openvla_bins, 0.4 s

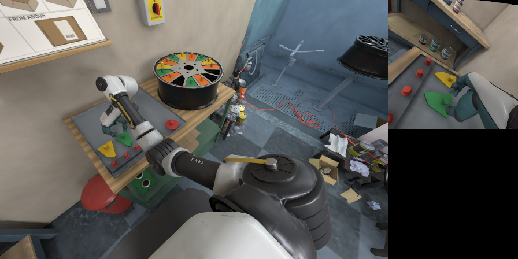R -349 10 604, -6 61 79, -77 48 -42, 27, tips 15 26 124, 24 68 126, 6 68 125, -9 40 66, -21 39 60. Base. Head -40 49. Camera 1371, 6 -60 -79

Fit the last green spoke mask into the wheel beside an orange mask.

128 137 141 128 128 128 45 128 131 128 128 123 128 128 124 128 128 128 128 128 128 128 128 128 128 128 128
